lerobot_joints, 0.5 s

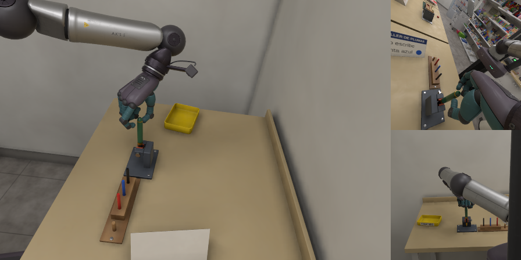R joints -39 73 -61 45 31 114 138, 581 131 141, -5 -4 -100, -78 -63 6, 13, tips 17 27 106, 17 67 107, 6 43 74, -10 40 66, -22 39 59. Torso joints 729. Camera 566 -447 582, 23 76 -61, 97 -20 12
{"j1.pos": -39.3, "j2.pos": 73.2, "j3.pos": -60.6, "j4.pos": 44.5, "j5.pos": 31.3, "j6.pos": 114.5, "j7.pos": 138.4, "grip.pos": 13, "thumb_x.pos": 17.3, "thumb_y.pos": 27.5, "thumb_z.pos": 106.3, "index_x.pos": 17.3, "index_y.pos": 67.0, "index_z.pos": 107.5, "middle_x.pos": 6.4, "middle_y.pos": 43.2, "middle_z.pos": 74.2, "ring_x.pos": -9.8, "ring_y.pos": 40.1, "ring_z.pos": 66.0, "little_x.pos": -21.5, "little_y.pos": 39.3, "little_z.pos": 59.4, "t1.pos": 728.7}

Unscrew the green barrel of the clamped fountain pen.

{"j1.pos": -39.9, "j2.pos": 72.9, "j3.pos": -60.7, "j4.pos": 45.6, "j5.pos": 30.6, "j6.pos": 113.3, "j7.pos": 136.8, "grip.pos": 6, "thumb_x.pos": 17.3, "thumb_y.pos": 32.5, "thumb_z.pos": 106.3, "index_x.pos": 17.4, "index_y.pos": 60.3, "index_z.pos": 107.6, "middle_x.pos": 6.4, "middle_y.pos": 43.1, "middle_z.pos": 73.6, "ring_x.pos": -9.9, "ring_y.pos": 40.0, "ring_z.pos": 65.7, "little_x.pos": -20.7, "little_y.pos": 38.9, "little_z.pos": 59.4, "t1.pos": 728.7}
